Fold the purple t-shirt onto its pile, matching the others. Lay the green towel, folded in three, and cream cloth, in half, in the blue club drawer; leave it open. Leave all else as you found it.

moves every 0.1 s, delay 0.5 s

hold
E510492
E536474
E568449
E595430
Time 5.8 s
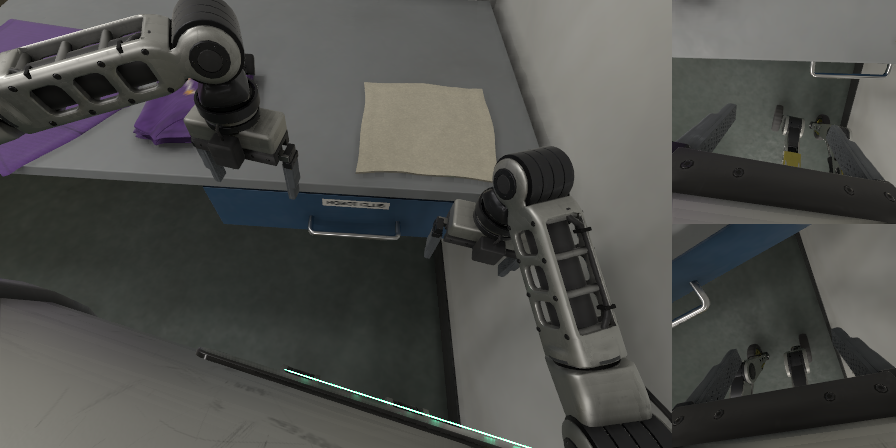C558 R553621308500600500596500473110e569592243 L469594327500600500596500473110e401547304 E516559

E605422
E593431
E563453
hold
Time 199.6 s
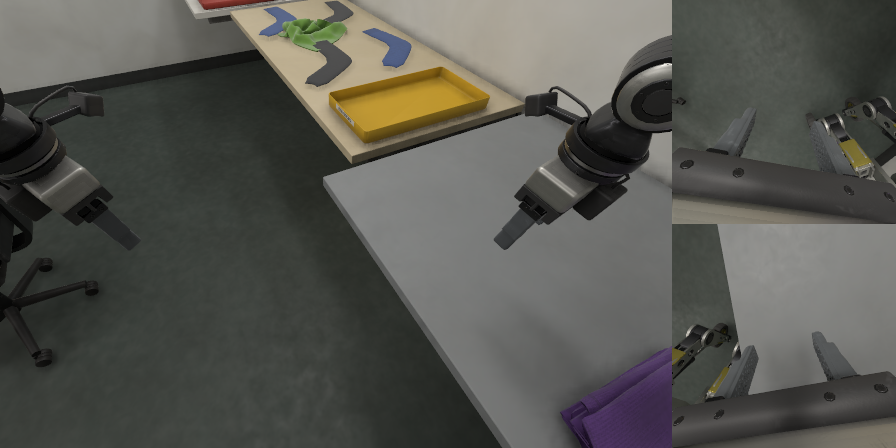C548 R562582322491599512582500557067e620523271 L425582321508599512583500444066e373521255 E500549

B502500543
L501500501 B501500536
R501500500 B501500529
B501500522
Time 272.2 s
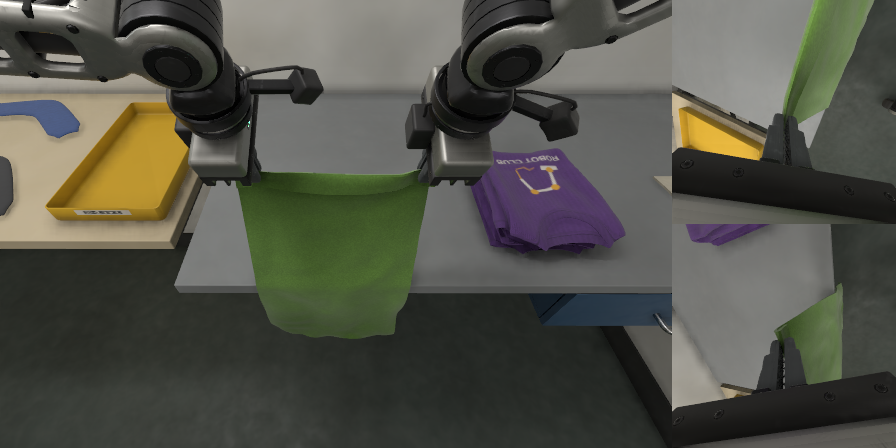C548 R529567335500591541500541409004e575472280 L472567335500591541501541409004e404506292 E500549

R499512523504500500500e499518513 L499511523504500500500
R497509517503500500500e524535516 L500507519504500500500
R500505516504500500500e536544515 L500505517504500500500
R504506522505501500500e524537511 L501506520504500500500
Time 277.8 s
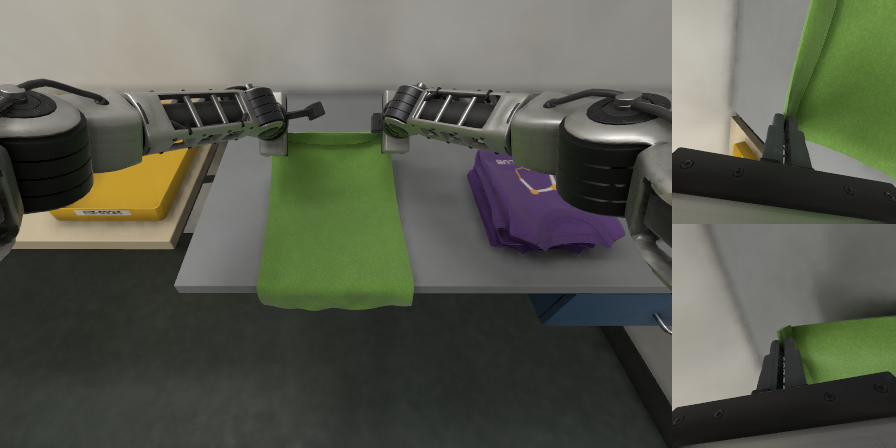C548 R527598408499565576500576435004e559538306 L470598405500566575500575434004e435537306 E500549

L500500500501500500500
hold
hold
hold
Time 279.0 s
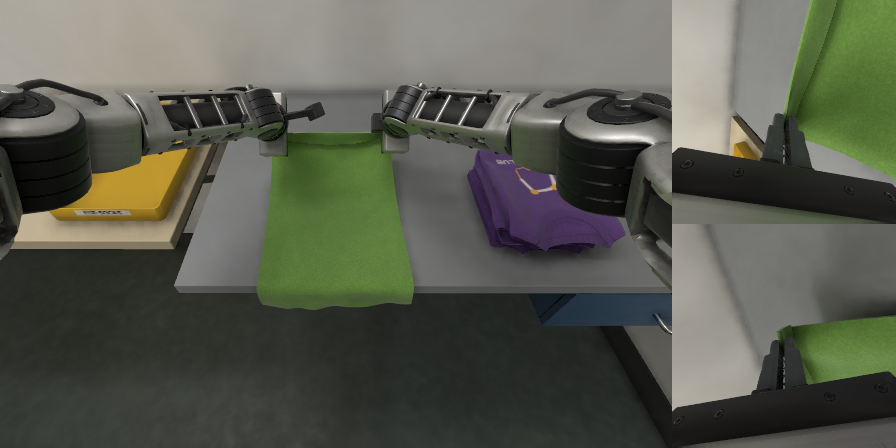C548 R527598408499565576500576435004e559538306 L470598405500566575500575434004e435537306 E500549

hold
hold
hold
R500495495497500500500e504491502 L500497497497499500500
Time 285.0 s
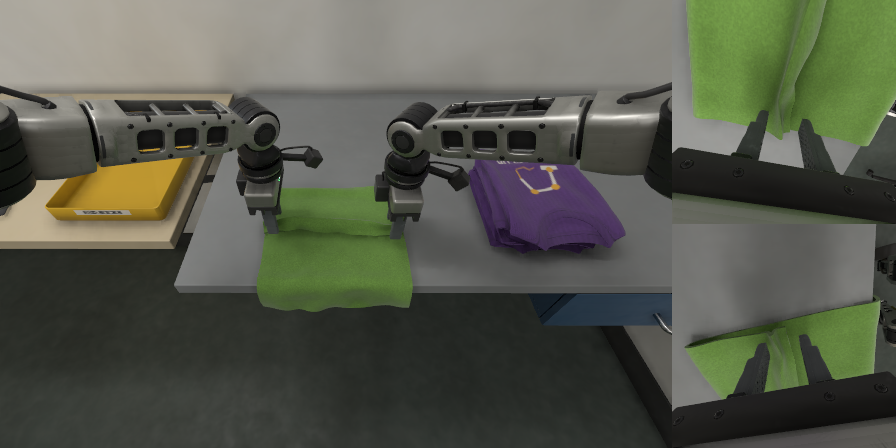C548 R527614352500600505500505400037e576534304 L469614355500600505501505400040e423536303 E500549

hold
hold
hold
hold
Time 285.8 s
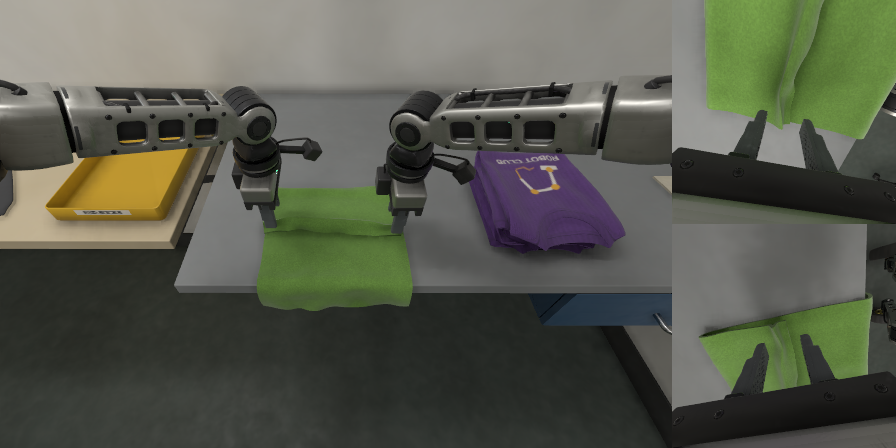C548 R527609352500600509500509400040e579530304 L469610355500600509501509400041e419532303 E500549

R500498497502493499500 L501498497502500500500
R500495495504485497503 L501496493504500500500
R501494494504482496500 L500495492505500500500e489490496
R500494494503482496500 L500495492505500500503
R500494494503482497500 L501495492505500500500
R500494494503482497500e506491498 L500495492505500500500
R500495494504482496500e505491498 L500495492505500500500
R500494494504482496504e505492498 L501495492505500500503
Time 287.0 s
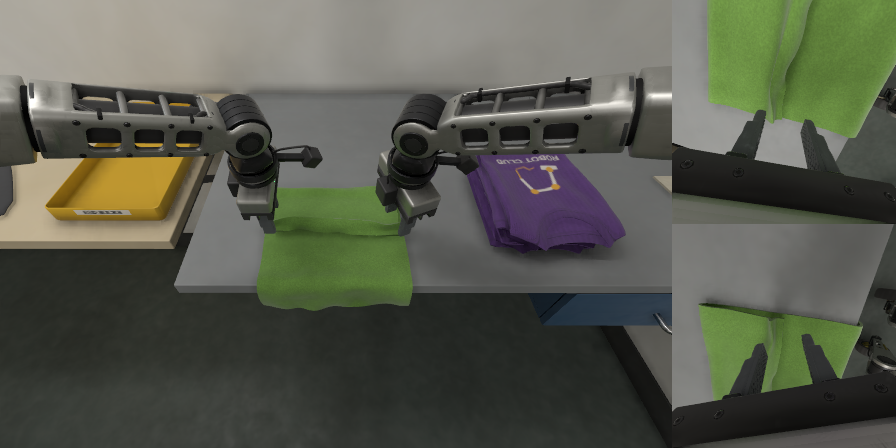C548 R527606348502598518538516409043e583526302 L470607350500598520501520402044e414528301 E500549

R499494494504482496500 L501495492505500500500
R499495493504483496504 L500496492505500500500
R500497492504483495500 L500498492505500500500
R501499492504483493500e501493499 L500499492505500500500
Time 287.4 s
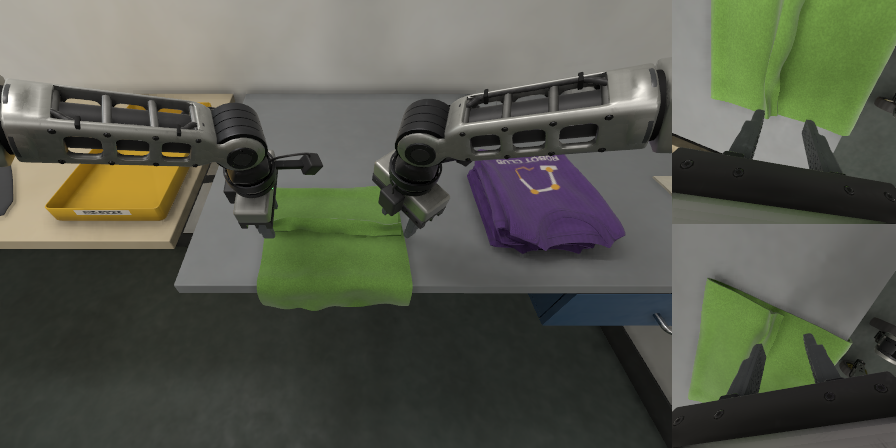C548 R527604345502597524562518424047e585523301 L470604346500596527501527404047e411526299 E500549

R501500492504484492500e496492501 L500500492504500500500
R500499492504484492503 L500500491504500500504
R500499491504484492500 L500500491505500500500
R501500491504484492500 L500499491505500500500
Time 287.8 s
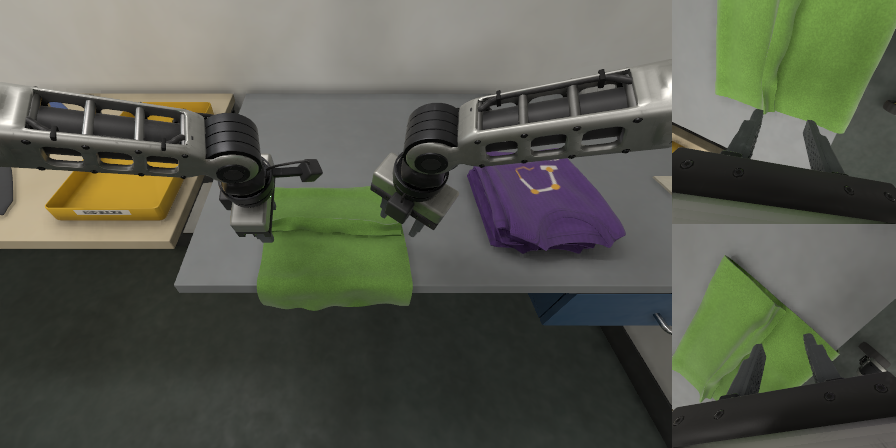C548 R526601342500595531583517447051e588520300 L470602342500594535501535406050e407525298 E500549

R500500491504484492500 L500499491505500500500
R500499492505484492500 L500500492505500500503
R500499492505484492500 L500500492505500501500
R500499491504483492504e497492500 L500499491505500500500
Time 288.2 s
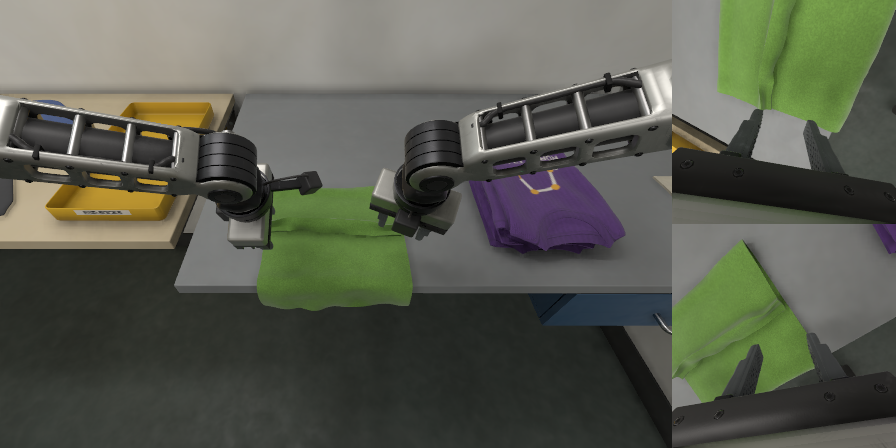C548 R527600338503593537595509471054e588517300 L470602338500591542501542409054e406526296 E500549

R500500491504483492500e497492500 L500499491505500500500
R499499492505484492505e496495501 L499500492505500500500e500500500
R499499492504484492500e501504500 L500500492505500500500
R500499491504484492507e504506499 L501499491505500500504
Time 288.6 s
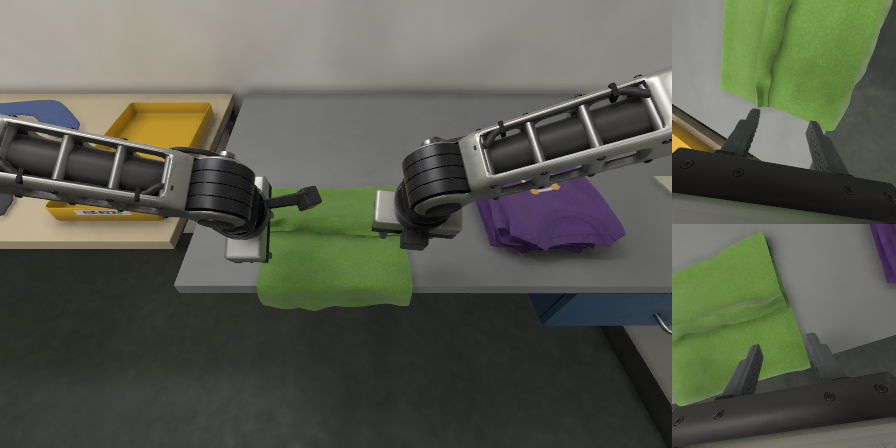C548 R527600335504590544600498495054e587516300 L470602335500587549501549413057e405527296 E500549

R500500491504484492500e503503499 L500500490504500500500
R500500491505484492500e503505499 L500500491505500500500
R500502492506486491500e501511501 L499501492506500501500
R501504492507488489503e497517503 L501503493507500500503
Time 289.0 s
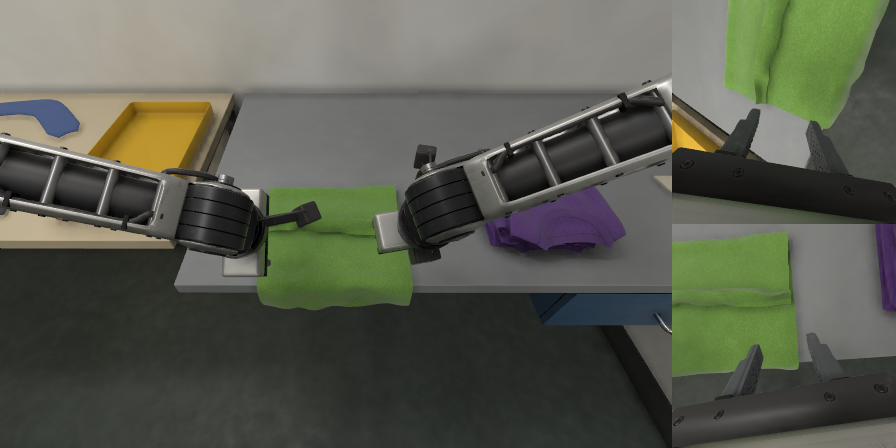C548 R527600331503586551597486519054e586514300 L470601331500583555501555417057e404528296 E500549

R500505492508489488500e493518505 L501505492507500500500
R500505492508489488500e493520504 L499505492507500500500
R500505492508490488500 L500504492508500500500
R501506492508490488503e493521503 L500504492508500500503e503508502
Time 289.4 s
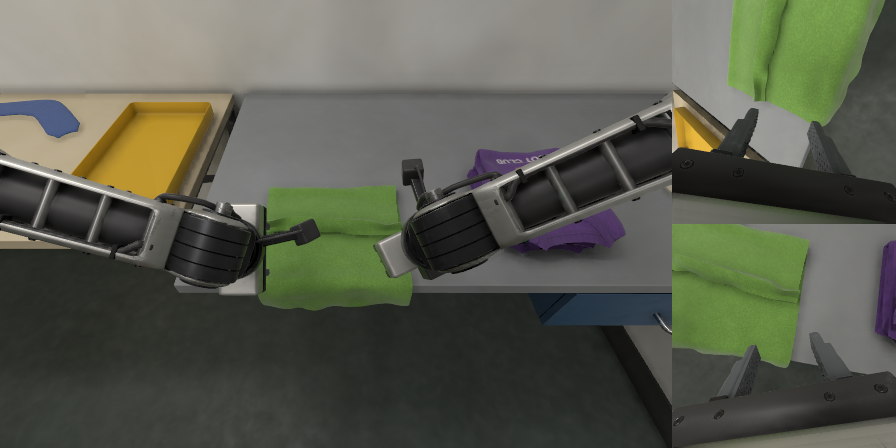C548 R527600327500582557587472540061e588517300 L470601327500579561501561421061e405530296 E500549

R500505492508489488500e497523501 L500504492508500500500e506513501
R501505492508489489500e496522500 L500504492508500501500e507515501
R500505492508489488500e494519501 L500505492507500501500
R499505492508489488503e494520500 L500504492507500500503
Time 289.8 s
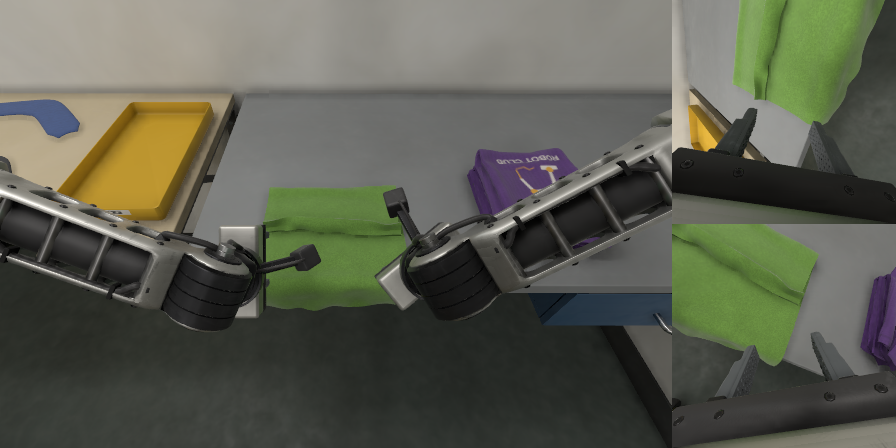C548 R527602324503574567573452549064e584524302 L470602323499572569501569428064e406535296 E500549

R499505491508489488500e494521499 L500504492507500500500
R500505491508489488500e496520498 L500504492508500500500e503519496
R500505492508489489500e496519497 L500504491508500500500e502522494
R499506492509490489503e495520497 L500506492508500500503e502522493
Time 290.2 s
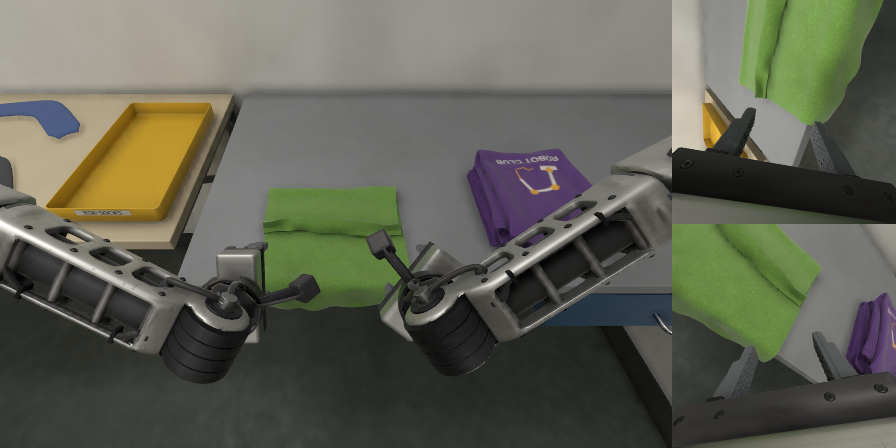C548 R527604320504565576554435553067e583533302 L470604320499563578500578437067e409540297 E500549

R500513493511493490500e491529495 L500512494511500500500e505528490
R501520495514497492500e489538491 L500520494514500500500e507535487
R500524495516498493500e488542487 L500524494516500500500e508538483
R500524494516498493503e488540484 L500524494516500500503e508536481
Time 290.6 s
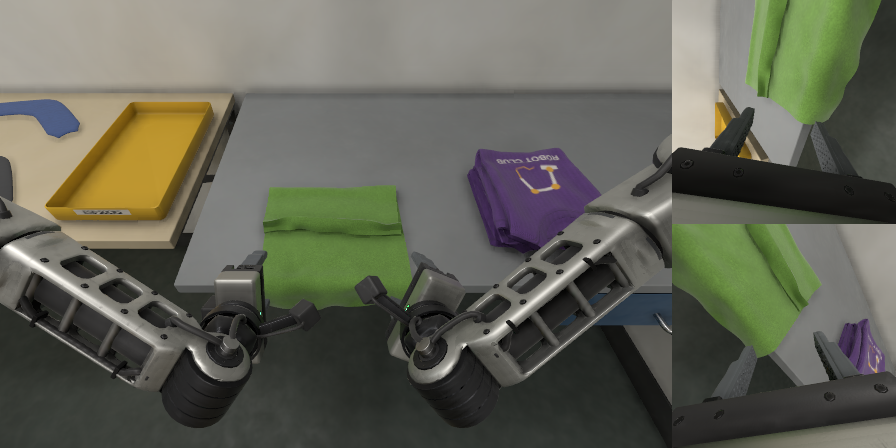C548 R527606317502556583535422552070e581540302 L471606317499555583500583445070e410545296 E500549

R500523494516498493500e489537482 L500523494516500500500e508534479
R500523494516498493500e492536479 L500523494516500500500e508532478
R500524494515498493500e496536474 L500523494516500500500e509531476
R500522493514498493500e498533473 L501522494514501500500e510527477
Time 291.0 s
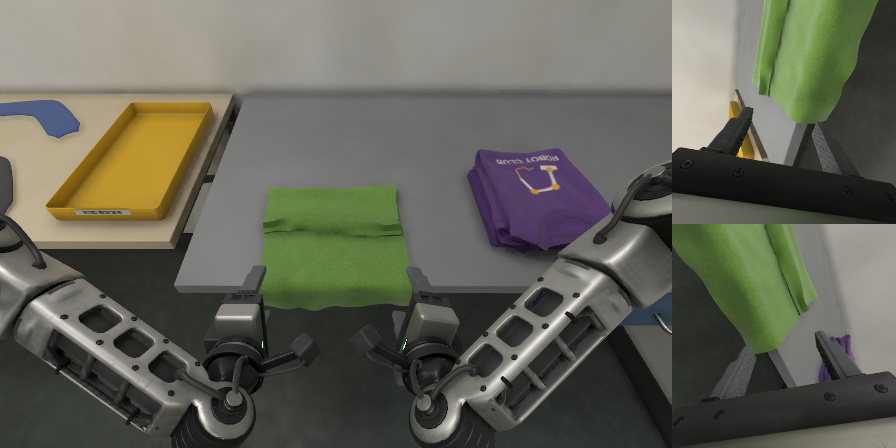C548 R527611314500541591518410540073e578552299 L470611314499541591500591459073e412558292 E500549

R500513495509498496500e498519483 L500513495509501500500e506516485
R500504498503499499500e499506494 L500504498
hold
hold
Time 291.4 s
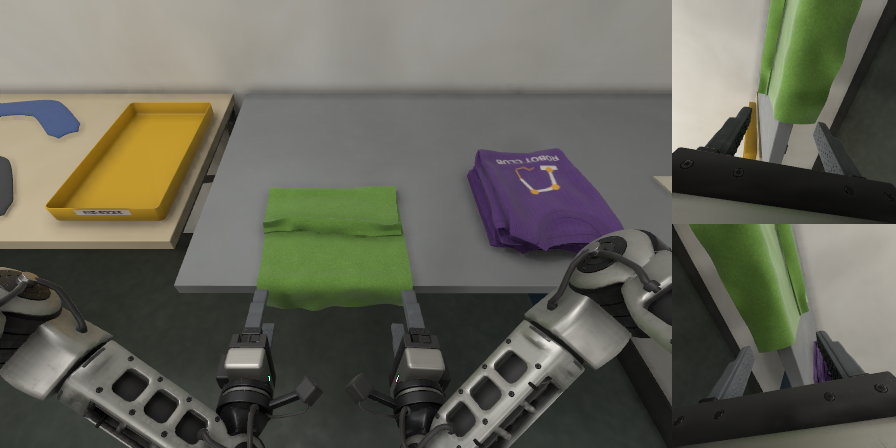C548 R527622312501517598507402517076e573569291 L470622311499518598500598482076e416573283 E500549

R500500508500500500505e505500499 L500501507500499500506e497501498
R499500515500500500510e509500497 L500503515500499500510e495502495
R500499518e510500496 L500503518e494502494
R500499518501500500500e509500496 L500503517e494502494
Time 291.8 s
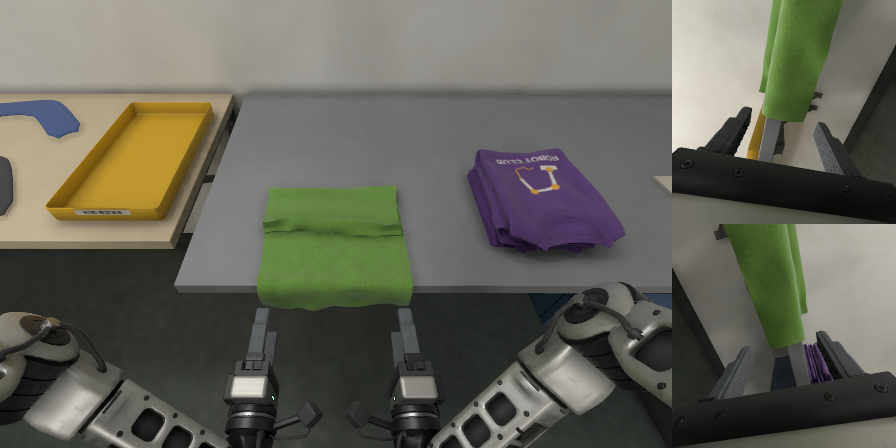C548 R527628310499503600500400503076e572578284 L471628309500503600500600497076e419581276 E500549

R500499520e508500496 L499502519501500500500e495502494
R500500523501500500500e508500496 L499501523e496500496
R500500524e507500496 L500500524
R500499524501500500500e506501497 L500500524501501500500
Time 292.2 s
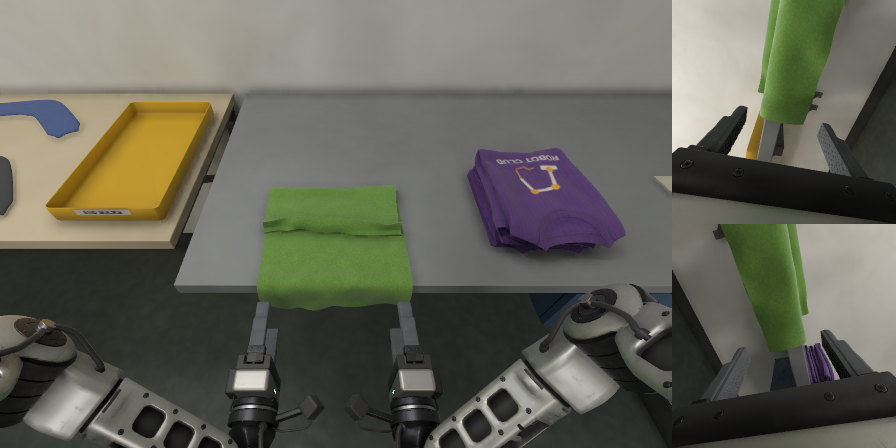C548 R526627313499503600500400503086e574578283 L471628313499503600500600497086e418581275 E500549

R500499524e505501497 L500500525
R500499523e504501497 L500500523501500500500
R501500514e502500498 L500499514
Re501500499 L500500504
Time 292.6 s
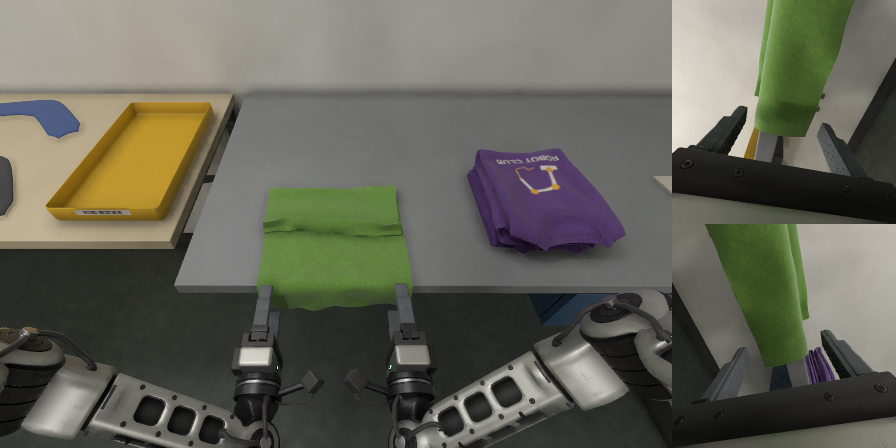C548 R526627323500502600500400502086e579578281 L470629323499502600500600498086e416581273 E500549

hold
hold
R499497497501500499500 L500497496
R499493493 L500494493
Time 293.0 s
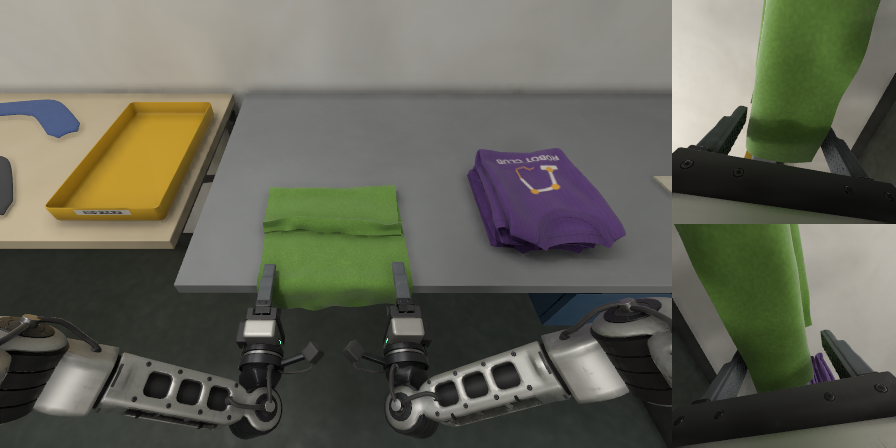C548 R526627333500501600500400501086e580578280 L470629333499500600500600500086e417580276 E500549

R500492491 L501493492
R500493491 L501493492
R500494492501499500500 L500493492
R500495492e506502495 L500494491
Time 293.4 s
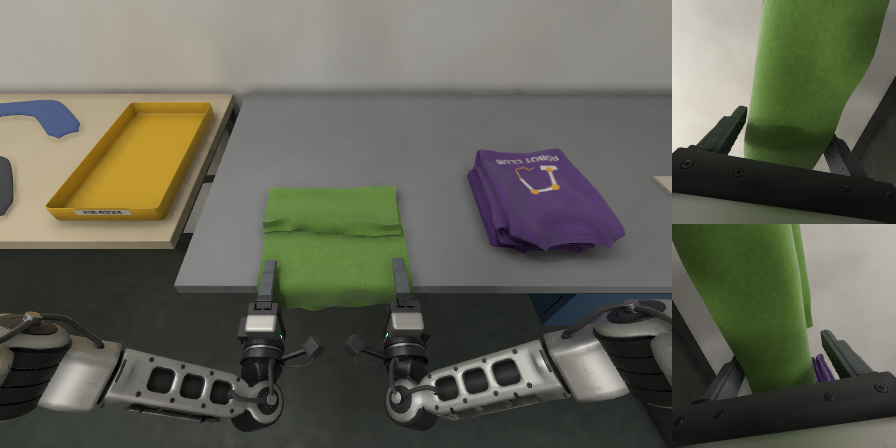C548 R527627333500501600500400501086e580578280 L470629333499501600500600499086e417580276 E500549

R500494492500500500500e507503493 L500495491
R500495491e506503493 L500494491
R500494492 L500493492
R500494492 L500493492
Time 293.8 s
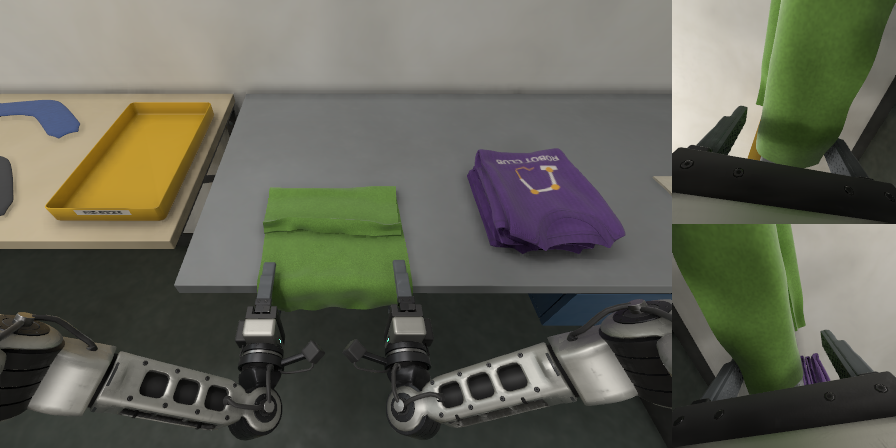C548 R526624330500500600500400500086e582578280 L471626330499501600500600499086e416579276 E500549

R500495492 L500492492
R500495491e505503493 L500492492
R500494492e506503491 L500492492
R500493493e506502492 L500492492e495500495
